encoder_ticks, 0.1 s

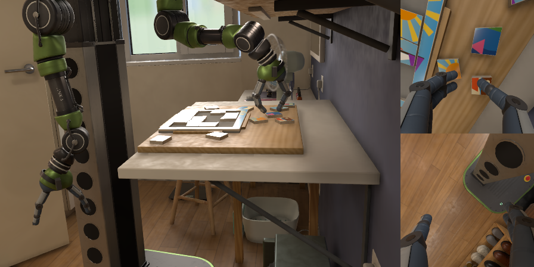R joints -8 -30 41 -25 -49 -19, -105 -266 669, -8 11 -99, 67 74 3, 126, tips 0 -75 146, 12 74 147, -12 74 147. L joints -23 -5 93 -32 -63 -123, 457 115 925, -1 -1 -100, 90 43 -2, 35, tips 0 27 145, 12 -26 147, -12 -25 147. Torso joints 837. Base. Camera 669 -1126 1166, -34 91 -25, 94 33 -5
1960,1711,2515,1758,1489,1827,126,0,-75,146,12,74,147,-12,74,147,1787,1987,3103,1686,1333,647,35,0,27,145,12,-26,147,-12,-25,147,837,0,0,2048

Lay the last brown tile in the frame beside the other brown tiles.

1961,1711,2514,1757,1490,1828,126,0,-75,146,12,74,147,-12,74,147,1792,2069,2998,1655,1320,718,35,0,27,145,12,-25,147,-12,-25,147,837,0,0,2048
